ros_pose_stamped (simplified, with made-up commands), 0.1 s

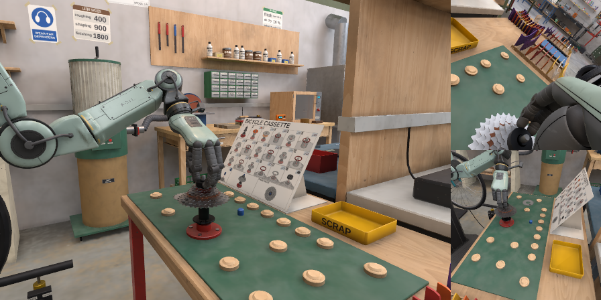R 596 60 144, 0 0 -100, 41 -91 1, 35, tips 19 29 149, 31 82 150, 8 84 151, -13 49 80. Base. Camera 456 -625 340, 27 95 -18, 96 -28 0
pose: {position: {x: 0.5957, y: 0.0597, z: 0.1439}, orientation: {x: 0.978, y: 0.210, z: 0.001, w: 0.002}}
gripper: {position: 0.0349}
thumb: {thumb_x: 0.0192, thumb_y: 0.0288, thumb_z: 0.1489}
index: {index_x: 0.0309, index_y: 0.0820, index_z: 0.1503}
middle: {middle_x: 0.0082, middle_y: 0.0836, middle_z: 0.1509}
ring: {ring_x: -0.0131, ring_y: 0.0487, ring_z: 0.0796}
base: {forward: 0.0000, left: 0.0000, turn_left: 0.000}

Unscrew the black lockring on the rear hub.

pose: {position: {x: 0.5955, y: 0.0608, z: 0.1432}, orientation: {x: 0.978, y: 0.211, z: 0.000, w: 0.002}}
gripper: {position: 0.0165}
thumb: {thumb_x: 0.0222, thumb_y: 0.0528, thumb_z: 0.1419}
index: {index_x: 0.0289, index_y: 0.0720, index_z: 0.1473}
middle: {middle_x: 0.0072, middle_y: 0.0716, middle_z: 0.1460}
ring: {ring_x: -0.0131, ring_y: 0.0487, ring_z: 0.0756}
